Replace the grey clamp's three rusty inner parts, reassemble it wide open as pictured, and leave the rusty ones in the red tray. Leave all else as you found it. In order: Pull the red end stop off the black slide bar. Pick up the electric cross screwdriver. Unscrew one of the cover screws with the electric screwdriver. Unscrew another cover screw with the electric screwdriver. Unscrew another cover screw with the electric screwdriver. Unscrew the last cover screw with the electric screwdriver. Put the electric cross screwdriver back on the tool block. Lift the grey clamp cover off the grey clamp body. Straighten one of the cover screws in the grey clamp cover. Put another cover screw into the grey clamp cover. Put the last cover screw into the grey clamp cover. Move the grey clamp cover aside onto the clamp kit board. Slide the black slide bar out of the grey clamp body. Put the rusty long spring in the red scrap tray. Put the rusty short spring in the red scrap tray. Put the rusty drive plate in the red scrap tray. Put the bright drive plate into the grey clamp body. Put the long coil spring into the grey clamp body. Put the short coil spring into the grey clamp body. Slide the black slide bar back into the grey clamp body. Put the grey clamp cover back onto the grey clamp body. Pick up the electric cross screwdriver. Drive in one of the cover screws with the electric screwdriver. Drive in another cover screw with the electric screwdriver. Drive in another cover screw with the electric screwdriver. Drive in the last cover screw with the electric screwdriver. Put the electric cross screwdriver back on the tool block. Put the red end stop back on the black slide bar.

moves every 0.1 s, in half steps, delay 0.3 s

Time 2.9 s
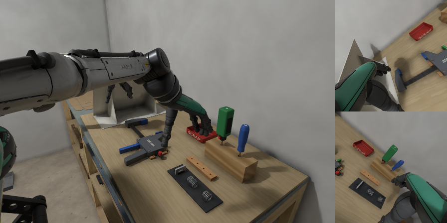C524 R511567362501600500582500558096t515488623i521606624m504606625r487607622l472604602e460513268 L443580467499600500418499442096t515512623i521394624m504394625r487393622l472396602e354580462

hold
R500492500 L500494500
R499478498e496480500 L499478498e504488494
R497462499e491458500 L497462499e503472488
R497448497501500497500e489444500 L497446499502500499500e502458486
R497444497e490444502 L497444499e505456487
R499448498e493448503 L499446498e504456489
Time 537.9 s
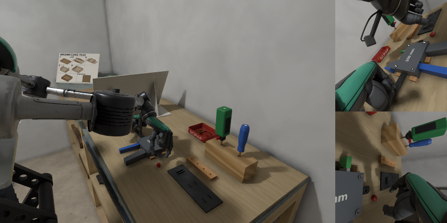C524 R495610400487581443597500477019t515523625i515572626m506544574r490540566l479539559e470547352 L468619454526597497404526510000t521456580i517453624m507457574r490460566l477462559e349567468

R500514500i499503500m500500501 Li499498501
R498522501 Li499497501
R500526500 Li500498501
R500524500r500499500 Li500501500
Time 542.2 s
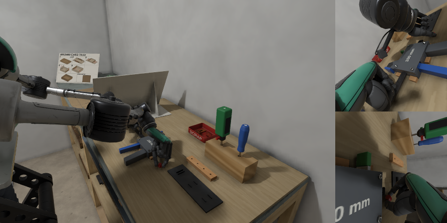C524 R495622400487581443597499477003t515534625i515561626m506544574r490540566l479539559e465552355 L468619454526597497404526510000t521456580i518452624m507457574r490460566l477462559e349567468

Rm500500497r500500497l500500498
Ri502486495m500500497r500500497l500500498
Rm500500497r500500497l500500498
hold
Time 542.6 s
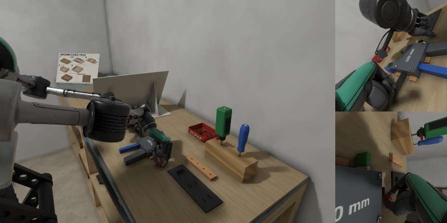C524 R495622400487581443597499477002t515535624i516560626m506544570r490540562l479540555e465552355 L468619454526597497404526510000t521456580i518452625m507457574r490460566l477462559e349567468

Rm500500497r500501498l500501498
hold
Rm500500497r500501498
hold
Rm500501498r499501499l500501499
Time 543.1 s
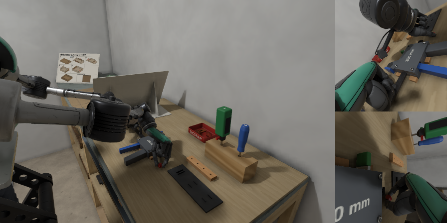C524 R495622400487581443597499477002t515535624i516560626m506544566r490540558l479540552e465552355 L468619454526597497404526510000t521456580i518452625m507457574r490460566l477462559e349567468

R498500501
R500498500500500500500
R500494500r500502499
R500488500t501509497i501490497
R500484500t501506498i501493498m500500501r500501501l500500501
R500482500m500499502r500499502l501499502 Li499500500
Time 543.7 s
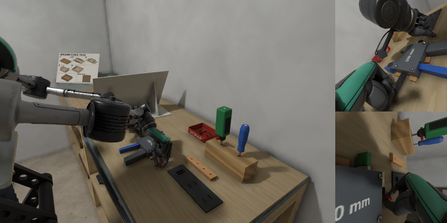C524 R495622400487581443597499477003t515535625i516560626m506545563r490541556l478542551e465552355 L468619454526597497404526510000t521456580i518452625m507457574r490460566l477462559e349567468

R501482497m500499503r500499502
R501480497r500499502
R500480500
R501480502
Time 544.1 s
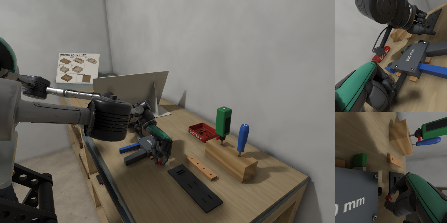C524 R495619400487581443597499477004t515534624i516560626m506545564r490543557l478541552e467551354 L468619454526597497404526510000t521456580i517452625m507457574r490460566l477462559e349567468

R500484500
R500488500
R500492500
hold
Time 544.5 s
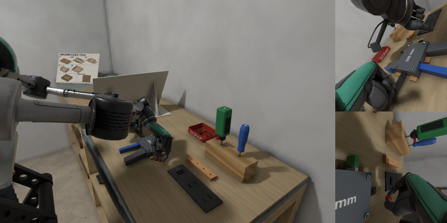C524 R495615400487581443597499477003t515534624i516560626m506544566r490542559l479541553e468550353 L468619454526597497404526510000t521456580i517452625m507457574r490460566l477462559e349567468

hold
hold
R506496499510500498500
R513494499523500497500e526488464
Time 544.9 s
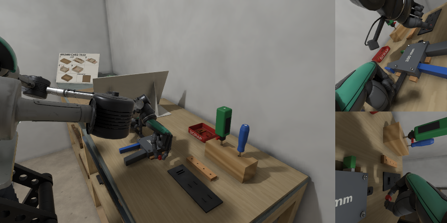C524 R495613400487581443597499477003t515534624i516560626m506544566r490542559l479541553e468549353 L468619454526597497404526510000t521456580i517452625m507457574r490460566l477462559e349567468

R519492498531500495500
R522492499534500493500
R522492499536500493500
R522492499537500494500
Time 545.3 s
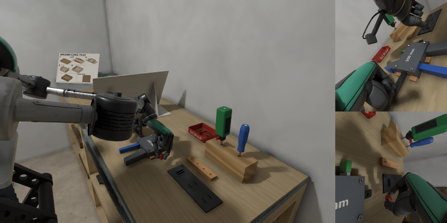C524 R497613400489587451597499477003t515534624i516560626m506544566r490542559l479541553e471548349 L468619455526597497404526510000t521456580i517452625m507457574r490460566l477462559e349567468

R522492499537500494500
R522494499536500493500
R519494498536498493500
R519496498535498495500
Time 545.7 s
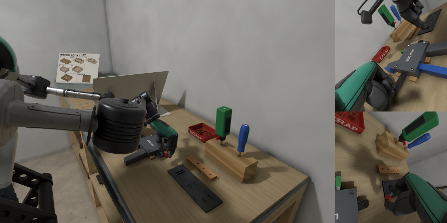C524 R502611401494597475597500477003t515534624i516560626m506544566r490542559l479541553e477547337 L468619454526597497404526510000t521456580i517452625m507457574r490460566l477462559e349567468

R521496497535500495500t501508498m500500501l500500501
R521496497537500494500
R519498498537500494500e503502444
R520500500536500493500e502500445
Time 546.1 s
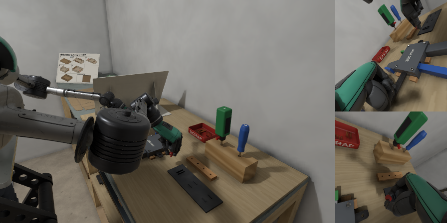C524 R507611402499600501598501478003t515534624i516560626m506544566r490542559l479541553e480548324 L468619454526597497404526510000t521456580i517452625m507457574r490460566l477462559e349567468

R522502499536500493500
R523504498537498494500
R526504499537498494500
R529504500536500493500t501509498i501492498
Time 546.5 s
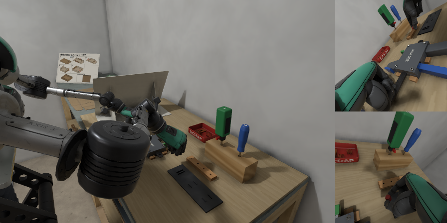C524 R511610403505596527598501479003t516534624i516560626m506544567r490542559l478541554e480548313 L468619454526597497404526510000t521456580i517452625m507457574r490460566l477462559e349567468

R529506502536500493500t501510497i501491497m500500499l500500499
R527510501537500494500t501511497i501489497m500501498r500501498
R527512501537500494500t501511496i502488496l500501498
R529514500536500493500t501513496i502487496m500501498r500501498
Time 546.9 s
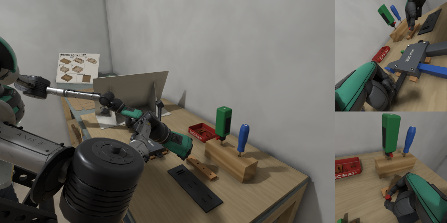C524 R517611404509586551598502480003t516534625i516561626m506544567r490542559l478541554e479551303 L468619454526597497404526510000t521456580i517452625m507457574r490460566l477462559e349567468

R527514501536500493500m500500498
R524514500534500493500i502487496r500501499
R518516501524500496500l500500499
R509518500514500498500
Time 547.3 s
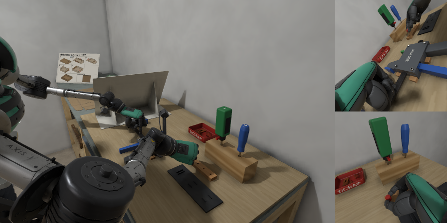C524 R523613405512569571598502481003t516535624i516560626m507545564r490543557l478542552e476555297 L468619454526597497404526510000t521456580i517452625m507457574r490460566l477462559e349567468

R504512500t501511497i502488497
Rt500507498i501492498l501500500
Ri500493498m500500502r500499501l501500501
Rt500507498r500499502l501499502
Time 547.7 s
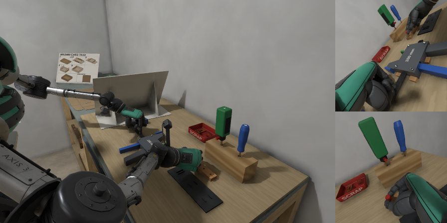C524 R526616405514557581598502482003t516535624i516560626m507545563r490543556l478542551e472560295 L468619454526597497404526510000t521456580i517452625m507457574r490460566l477462559e349567468

Ri501493498m500499503
Rr500499502l500499502
R500500500
R501506502
R501512502
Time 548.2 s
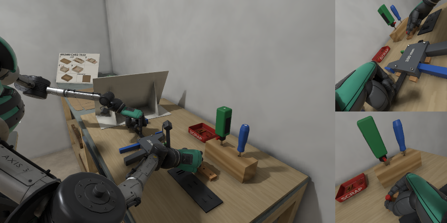C524 R527616405514557581598502482003t515534624i515561626m507544566r490542558l479541553e472561295 L468619454526597497404526510000t521456580i517452625m507457574r490460566l477462559e349567468

R501510502
hold
hold
hold
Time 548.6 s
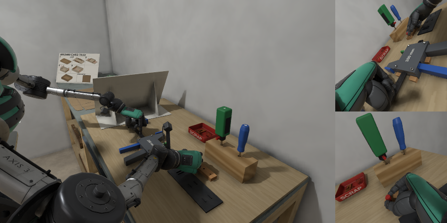C524 R527618405514557581598502482003t515534624i516561626m507544566r490542559l478540554e472562296 L468619454526597497404526510000t521456580i517452625m507457574r490460566l477462559e349567468

hold
R501500497e492512497
Re489514496
hold
Re493510499
R500502500
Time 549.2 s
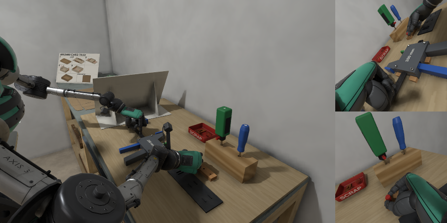C524 R527618405514557581598502482003t515534624i516561626m507544566r490542559l478540554e471563296 L468619454526597497404526510000t521456580i517452625m507457574r490460566l477462559e349567468

R499504498
R500504500
R500506500
R500506500
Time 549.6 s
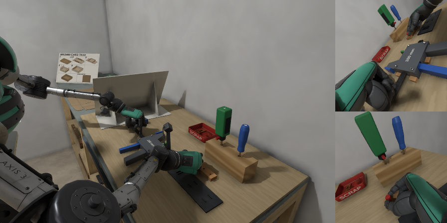C524 R527618405514557581598502482003t515534624i516561626m507544566r490542559l478540554e469565296 L468619454526597497404526510000t521456580i517452625m507457574r490460566l477462559e349567468

R500506500i501492498
Rt500509497i501491497
Rt500510497i501490497m500501499r500501499l501501499
Rt501511497i502489497m500501498r500501498l501501498
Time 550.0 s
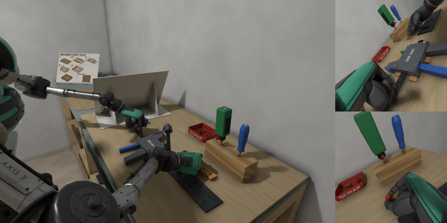C524 R527619405514557581598502482003t515534625i516561626m507544566r490542559l478540554e469566296 L468619454526597497404526510000t521456580i517452625m507457574r490460566l477462559e349567468

Rt501512496i502488496m500501498
Rt501514496i502487496m500500498r500501498
Rl500501499
Rt501513496m500500499
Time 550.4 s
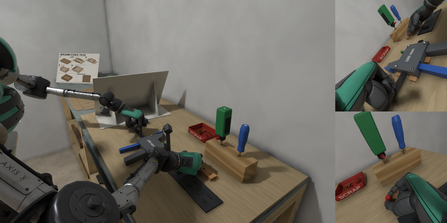C524 R527619405514557581598502482003t515534624i516560626m507545565r490542558l479541553e469566296 L468619454526597497404526510000t521456580i517452625m507457574r490460566l477462559e349567468

R500502500500500500500
R498500501t500510497i501490497
Rt500503499i500497499
Rt500499500i500501500
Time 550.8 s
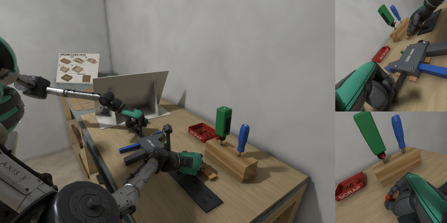C524 R527619405514557581598502482003t515534625i516560626m507545563r490543556l479542551e469566296 L468619454526597497404526510000t521456580i517452625m507457574r490460566l477462559e349567468

R500500500t500499500i500501500
Rt500498500i500502500
Rt501498500i500502500
Rt500495500i499505500m500500502r500499501l500499501
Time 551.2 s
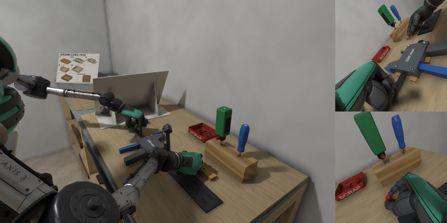C524 R527619405514557581598502482004t515533625i515561626m507545563r490543556l478542551e469566296 L468619454526597497404526510000t521456580i517452625m507457574r490460566l477462559e349567468

Rt500497500i499505499m500501504r500500503l500498504
Ri499504499m500499506r500498506l501498505
Rm500499503r500499503l500499503
Rt500498500i500503500m500498505r499499503l500500502
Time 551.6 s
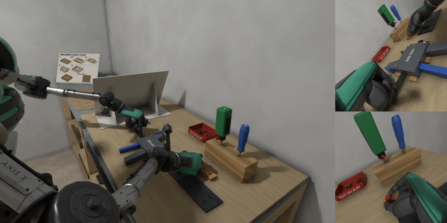C524 R527619405514557581598502482008t515530625i516563626m507545564r490543557l478542551e469566296 L468619454526597497404526510000t521456580i517452625m507457574r490460566l477462559e349567468

Rt500496500i500503500m499499505r499499503l500500502
Rt500496500m499500505r500499504
Rr500500505l500500502
Rr500500506
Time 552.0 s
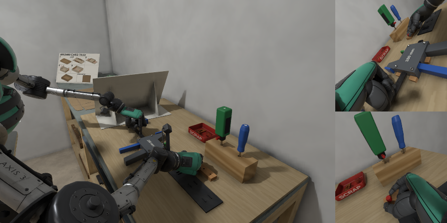C524 R526619405514557581598502482012t515528625i515567625m507544569r490541561l478540556e469566296 L468619454526597497404526510000t521456580i517452625m507457574r490460566l477462559e349567468

R503500501r500501506l500500501
Rr500502505
Rr500502504l501499501
Rr500501502
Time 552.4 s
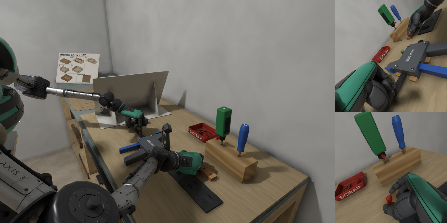C524 R526619405514557581598502481017t515525625i515570625m506543574r490539565l478540558e469566296 L468619454526597497404526510000t521456580i517452625m507457574r490460566l477462559e349567468

hold
hold
R500484500492494497500t500498500i500501500
R500466500482486495500r500501500
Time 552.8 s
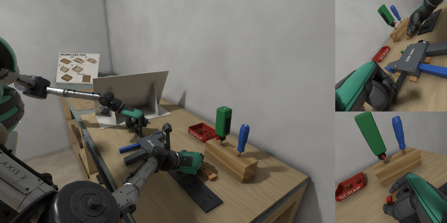C524 R527618405514557581598501481017t515525625i515570625m506543574r490540570l479539559e469566296 L468619454526597497404526510000t521456580i517452625m507457574r490460566l477462559e349567468

R501464502477482493500t500498500i500501500r500500499
R498478501473480493500r500500498
R496486502470480491500r500500498
R499488503469478490500r500500498e522460510
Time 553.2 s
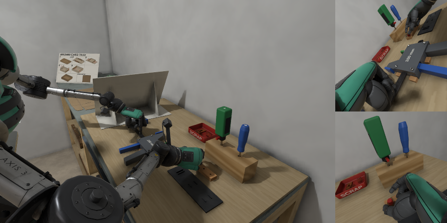C524 R527614405511564576599498487019t515523625i515571625m506544574r490541570l479539560e471562295 L468619454526597497404526510000t521456580i517452625m507457574r490460566l477462559e349567468

R497490503469478490500r500500498e522460514
R499490503470478491500r500500498
R497490503468478492500
R497490503467478490500
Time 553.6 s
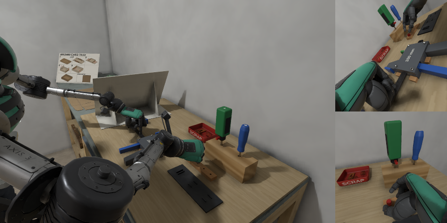C524 R526612405506578562599490503020t515523625i515571625m506544574r490540568l479539559e475555296 L468619454526597497404526510000t521456580i517452625m507457574r490460566l477462559e349567468

R497490503467478490500
R496492502470478491500
R496492502470478491500
R497492503469478490500
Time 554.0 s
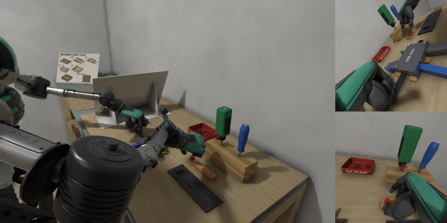C524 R525611405502590544597487522020t515522625i515571625m506544574r490540566l479539559e479548299 L468619454526597497404526510000t521456580i517452625m507457574r490460566l477462559e349567468

R497490503467478490500
R495492504468480492500
R495494504473482493500
R495496502477484493500
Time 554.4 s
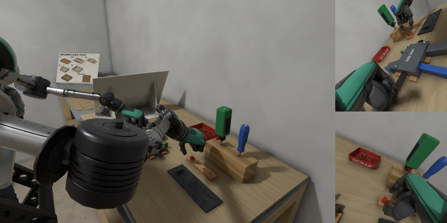C524 R525609405503597523591488540020t515522625i515571625m506544574r490540566l479539559e481543304 L468619454526597497404526510000t521456580i517452625m507457574r490460566l477462559e349567468

R498496501487490495500
R500498500495496498500
hold
hold
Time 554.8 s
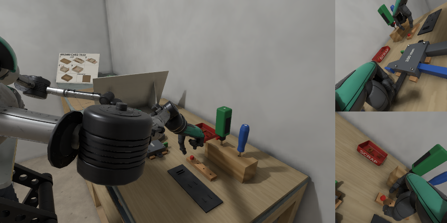C524 R524608405506600505585492553020t515522625i515571625m506544574r490540566l479539559e483539309 L468619454526597497404526510000t521456580i517452625m507457574r490460566l477462559e349567468

Rt500499500i500502501m500500501
Rt500492501i500510502m500501511r500499505l500500501
Rt500480502i501519502m499509532r499499523l501498514
Rt500471499i502527498m498538546r497527550l499510538
Rt500474497i503523497m498559537r497560548l494542546
Rm499551517r499559527l491562527
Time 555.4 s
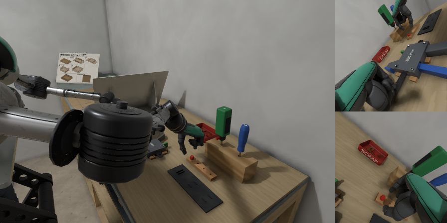C524 R524608405506600504584493553024t515520625i515575626m506543577r490540568l479539560e483539310 L468619454526597497404526510000t521456580i517452625m507457574r490460566l477462559e349567468

Ri504506499m500524501r500539504l494552503
Rm500509499r500517498l499523495
Rl501507497
Rl501503499
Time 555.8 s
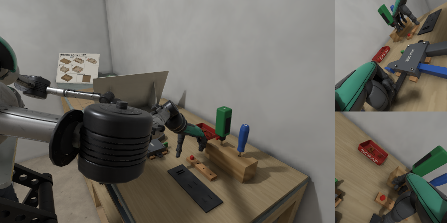C524 R524608405506600504584493553096t515490624i518604624m504597626r487590623l474577610e483539310 L468619454526597497404526510000t521456580i517452625m507457574r490460566l477462559e349567468

R500500500t500507502i500497501m500497500r500497500l500502499e502494504
R505510502t500513502i500492501m500491500r500491500l500497502e501496508
R510518507t500515501i500488501m500488500r500488500l500492504
R512524508t500511500m500488500r500488500l500490504
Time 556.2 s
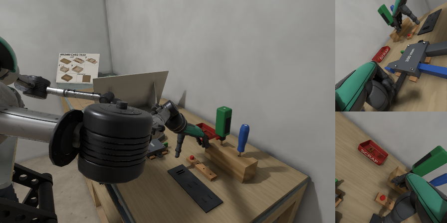C524 R524608405506600504584493553096t515488623i521605625m504606625r487607621l472602604e483539310 L468619454526597497404526510000t521456580i517452625m507457574r490460566l477462559e349567468

R512522508t500509499i500496498m500488500r500488500l500491504
Rt500511500i500494499m500488500r500488500l500492502
R503504501t500513500i500490500m500488500r500488500l500489501
Rt500512500i500489500m500488500r500488500l500488500
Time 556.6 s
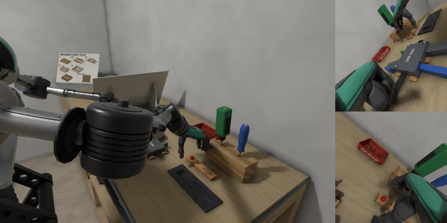C524 R526612406506600504584493553074t515503625i521592627m504594625r487594622l472595607e483539312 L468619454526597497404526510000t521456580i517452625m507457574r490460566l477462559e349567468

Rt500509500i500489500m500489500r500489500l500489500
Rt500502500i500489500m500495500r500495500l500496500
Rt500502500i500495500m500497500r500497500l500497500
Rt500499500l500498500
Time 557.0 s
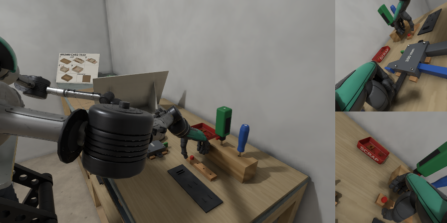C524 R527613406506600504584493553048t515517625i521582626m504578626r487579622l472580609e483540313 L468619454526597497404526510000t521456580i517452625m507457574r490460566l477462559e349567468

Rt501507499i500497499m500497499
Rt500502500i500498500m500499500
Rt500505499i500497499m500499499
Rt500498500i500500501m500501500
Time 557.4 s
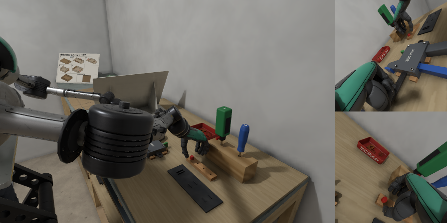C524 R527613406506600504584493553037t515521625i521573626m504572625r487573622l472575609e483540313 L468619454526597497404526510000t521456580i517452625m507457574r490460566l477462559e349567468

Rt500498500i500501500
Ri500501500
hold
hold
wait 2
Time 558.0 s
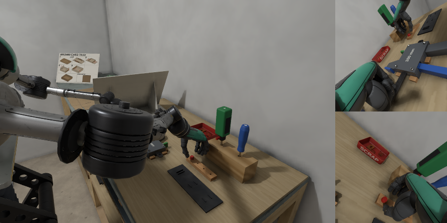C524 R527613406506600504584493553034t515522624i521572625m504571625r487572622l472574609e483540313 L468619454526597497404526510000t521456580i517452625m507457574r490460566l477462559e349567468

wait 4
R501512502
R501524502
R500526500
R500518500
R500510500
hold
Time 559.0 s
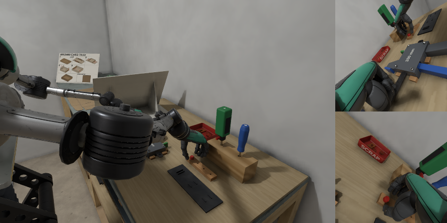C524 R527617407506600504584493553034t515522624i521572625m504571625r487572622l472574609e482541314 L468619454526597497404526510000t521456580i517452625m507457574r490460566l477462559e349567468

hold
Rt500502500i500498500m500498500r500497500l500497500
Rt500504500i500496500m500496500r500495500l500495500
Rt500504500i500496500m500496500r500495500l500495500
Rt500504500i500496500m500496500r500495500l500495500
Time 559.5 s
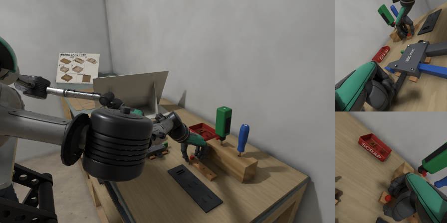C524 R527619407506600504584493553034t515522624i521572625m504571625r487572622l472574609e482543315 L468619454526597497404526510000t521456580i517452625m507457574r490460566l477462559e349567468

Rt500503500i500496500m500496500r500495500l500494500
Rt500503500i500496500m500496500r500495500l500494500
Rt500504500i500496500m500496500r500495500l501494500
Ri500496500m500501500r500495500l501494500
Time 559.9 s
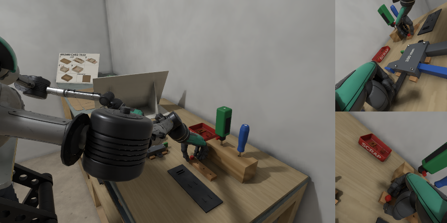C524 R527619407506600504584493553025t515527624i521567625m504567625r487566622l472568609e482543315 L468619454526597497404526510000t521456580i517452625m507457574r490460566l477462559e349567468

Rt500504500i500495500m500501500r500495500l500494500
Rt500504500i500495500r500495500l500494500
Rt500505500i500500499r500495500l500495500
Rt500505500i500501499r500495500
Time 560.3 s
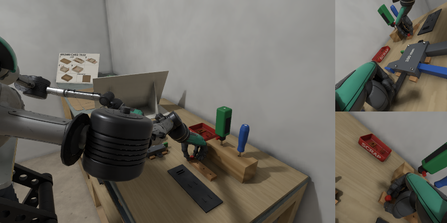C524 R527618407506600504584492553018t515530624i521562625m504564625r487560622l473560609e482543315 L468619454526597497404526510000t521456580i517452625m507457574r490460566l477462559e349567468

Rt500503500r500496500
Rt501507498i500494499m500498499r500503500l500505500
Rt501514495i500490498m500496499
Rt502519492i499487496m500495498
